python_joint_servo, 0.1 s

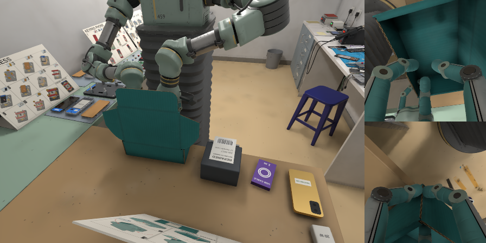R joints 42 20 -68 105 88 -125 5, 405 -58 28, 4 0 -100, -34 94 -1, 5, tips 0 -13 143, 4 1 142, -13 7 144. L joints 87 29 -112 108 99 -71 -59, 453 87 122, 3 -14 -99, 94 34 -2, 25, tips 0 20 146, 17 -10 147, -19 -11 147. Torso joints 485. Base. Camera 984 330 555, -75 -26 -61, -29 95 -4
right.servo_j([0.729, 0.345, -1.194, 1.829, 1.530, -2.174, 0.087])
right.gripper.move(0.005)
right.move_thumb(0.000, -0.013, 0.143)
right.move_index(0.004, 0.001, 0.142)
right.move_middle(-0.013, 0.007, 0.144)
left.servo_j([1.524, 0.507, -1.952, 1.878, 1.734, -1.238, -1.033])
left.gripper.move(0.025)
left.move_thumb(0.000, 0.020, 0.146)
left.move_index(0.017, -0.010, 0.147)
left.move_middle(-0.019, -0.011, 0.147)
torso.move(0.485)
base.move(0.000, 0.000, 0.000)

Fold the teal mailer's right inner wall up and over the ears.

right.servo_j([0.726, 0.344, -1.193, 1.824, 1.526, -2.171, 0.081])
right.gripper.move(0.000)
right.move_thumb(0.001, -0.005, 0.139)
right.move_index(-0.006, -0.003, 0.136)
right.move_middle(-0.005, 0.003, 0.140)
left.servo_j([1.474, 0.622, -1.895, 1.917, 1.661, -1.057, -0.816])
left.gripper.move(0.016)
left.move_thumb(0.000, 0.015, 0.146)
left.move_index(0.012, -0.007, 0.147)
left.move_middle(-0.015, -0.008, 0.147)
